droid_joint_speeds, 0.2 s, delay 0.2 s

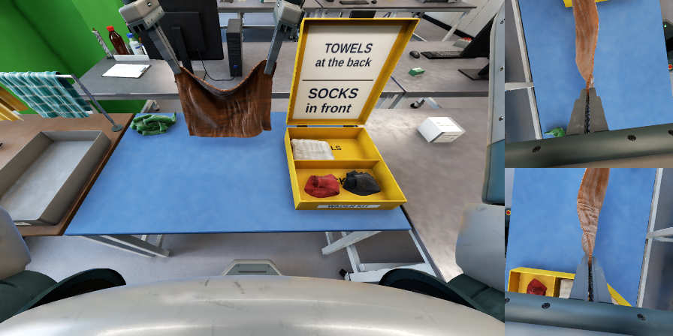R joints 123 14 -124 68 -40 73 -51, 710 -52 391, 0 24 -97, 100 0 0, 3. L joints 124 32 -124 69 -46 81 -63, 710 247 392, -1 -25 -97, -100 0 1, 3. Torso joints 737. Base. Head 0 54. Camera 130 1 651, 58 0 -82, 0 -100 0

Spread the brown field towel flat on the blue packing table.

[-0.13, 0.04, 0.00, -0.04, -0.05, -0.08, -0.06, 0.99, -0.13, 0.05, 0.02, -0.05, -0.04, -0.09, -0.09, 1.00, 0.001, 0.000, 0.000, 0.00, 0.00, 0.00]
